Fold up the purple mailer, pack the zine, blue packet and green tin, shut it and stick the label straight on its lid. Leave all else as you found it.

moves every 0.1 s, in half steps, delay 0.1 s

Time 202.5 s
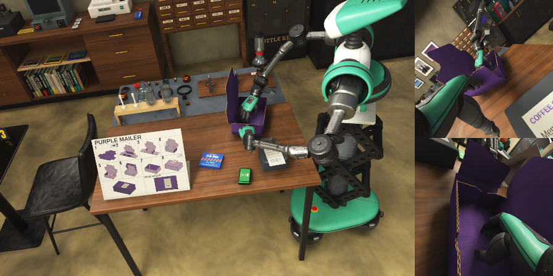C542 R527816620499600500427499432038t515519624i521571625m504573625r487575621l472576609e601731687 L521800560494594534497534406096t515512623i521395625m504395625r487393622l472396602e584740475

Rt500503500i500502500
R498502501i500502501 Lm500499500
R503502505t501506500i500500501 Lm500498500
R507500510t500499501i500502501m500501501 L496500501
R514494522
R514492529502500499500i500502500
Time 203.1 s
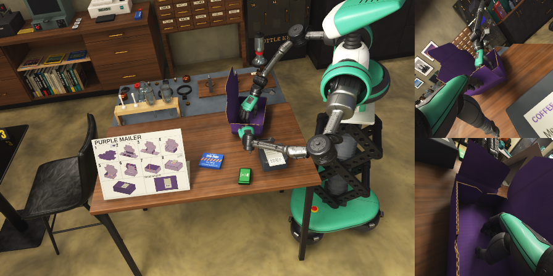C542 R528815621500600500427500432036t515523624i521573625m504574625r487575621l472576609e602731688 L520800560494594534497534406096t515512623i521396625m504393626r487393622l472396602e584740475

R511496529
R505502521
Lm501500499
R500502503i500499500
hold
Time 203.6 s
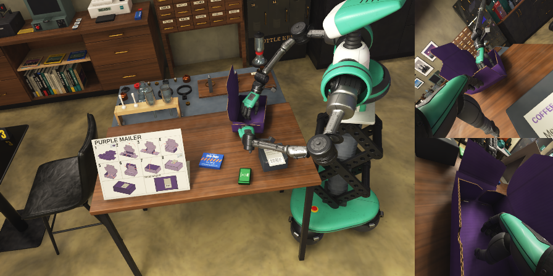C542 R530815627501600501427501432040t515520625i521575625m504574625r487575621l472576609e605730692 L520800560494594534497534406096t515512623i521396625m504393626r487393622l472396602e584740475

hold
Lm499500500
hold
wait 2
R500504500
R500508500
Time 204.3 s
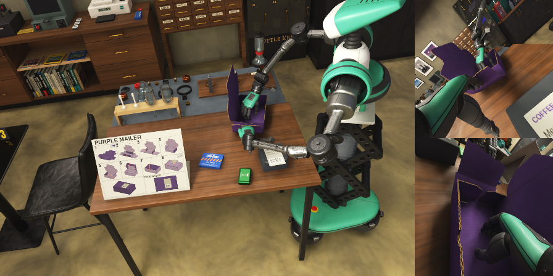C542 R530815627501600501427501432040t515520625i521574625m504574625r487575621l472576609e605730692 L520800560494594534497534406096t515512623i521396625m504394625r487393622l472396602e584740475

R501514502
R503518500i500501500
R504522502
R504528502
R504534502i500502501m500502501 Lm501500501
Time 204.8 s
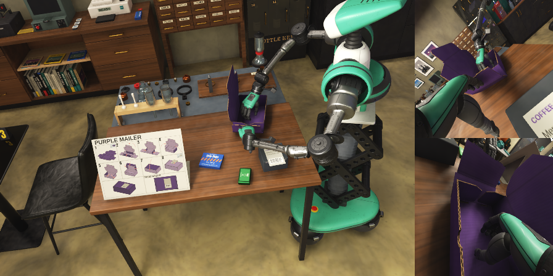C542 R529816626500600500427500432039t515519625i521573625m504573625r487575621l472576609e605731691 L521800560494594534497534406096t515512623i521396625m504394625r487393622l472396602e584740475

R505536504t501501500i500503501
R506538505m500504501
R506538505i501505502 Lm500499500
Ri501506502m500505501
Rt501503500
Ri500508501 Lm500499499
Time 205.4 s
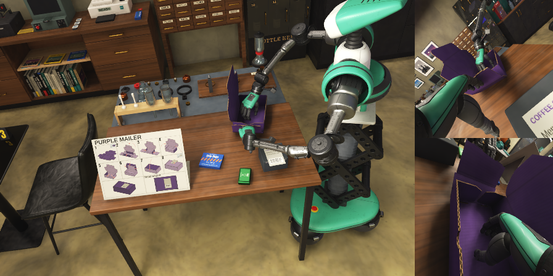C542 R529816626500600500427500432040t515517624i521571625m504574625r487575621l472576609e605731691 L521800560494594534497534406096t515512623i521396625m504394626r487393622l472396602e584740475

R508538504499500498500t501504500
R509536506495500503500i500509501
R509534506491500509500t501504500
R509534506488500511500
R509534506488500511500i500497500m500498500
